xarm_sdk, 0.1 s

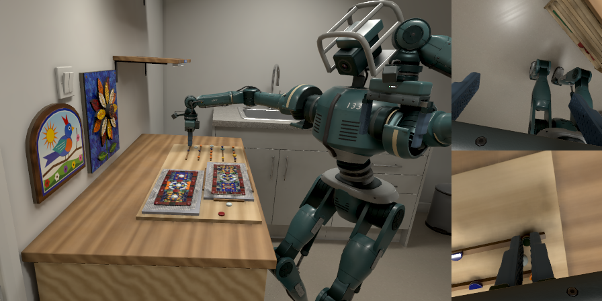R 329 -680 34, 0 0 -100, -53 -85 0, 10. L 329 292 307, 0 0 -100, 0 -100 0, 110. Base. Camera 995 629 449, -54 -79 -29, -84 55 5
right.set_servo_cartesian([328.6, -679.9, 34.1, 179.9, 0.2, -31.9])
right.set_gripper_position(81)
left.set_servo_cartesian([329.4, 292.1, 307.2, 180.0, 0.0, 0.0])
left.set_gripper_position(850)
base.move(0.0, 0.0, 0.0)

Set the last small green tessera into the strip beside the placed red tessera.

right.set_servo_cartesian([327.9, -678.7, 46.0, 179.9, 0.2, -31.9])
right.set_gripper_position(4)
left.set_servo_cartesian([329.4, 291.9, 307.0, 180.0, 0.0, 0.0])
